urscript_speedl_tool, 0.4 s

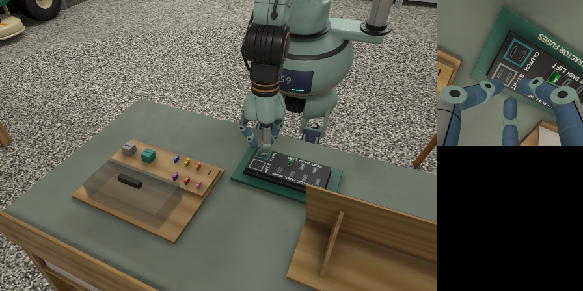R 86 508 595, 1 100 0, 90 -1 -44, 19, tips 0 -18 146, 15 9 146, -15 9 147. Base. Camera 1354, -2 65 76, 100 4 0

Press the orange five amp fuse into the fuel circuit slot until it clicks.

speedl(in_tool([-0.105, -0.210, 0.018, 0.00, -0.02, 0.02]), a=5)
rq_move(215)
set_thumb([0.000, 0.000, 0.000])
set_index([0.000, 0.000, 0.000])
set_middle([0.000, 0.000, 0.000])
set_base([0.000, 0.000, 0.000])
